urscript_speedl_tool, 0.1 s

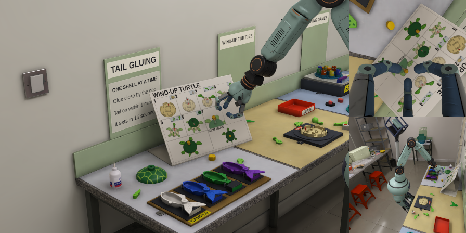R 176 638 1798, -55 78 30, -60 -61 52, 30, tips 0 -23 133, 20 12 133, -20 12 133. Base. Camera 823, -1 34 94, 100 3 0

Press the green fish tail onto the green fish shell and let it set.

speedl(in_tool([0.000, 0.000, 0.000, 0.00, 0.00, 0.00]), a=5)
rq_move(202)
set_thumb([0.000, 0.000, 0.000])
set_index([0.000, 0.000, 0.000])
set_middle([0.000, 0.000, 0.000])
set_base([-0.005, -0.117, -0.01])
